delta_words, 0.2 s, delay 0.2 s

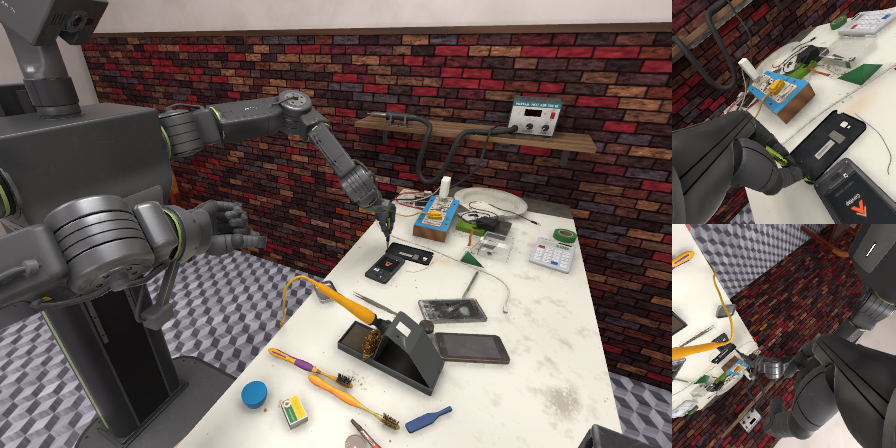R -102 242 405, 88 24 40, -46 29 84, 16, tips 14 20 91, 14 59 92, 5 37 62, -8 34 56, -18 33 50. L 148 475 827, 14 99 -5, -65 5 -76, 0, tips 15 -29 104, 14 -46 106, 5 -38 53, -8 -34 48, -17 -32 45. Camera 558, 0 48 88, 100 0 0

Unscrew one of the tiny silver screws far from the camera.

R away 1 close 1t500499500i501500500m500499500r500500500l501500500 L right 3 away 1 cw 54 tipright 1 close 1t501480492i504521490r500500500l500499500
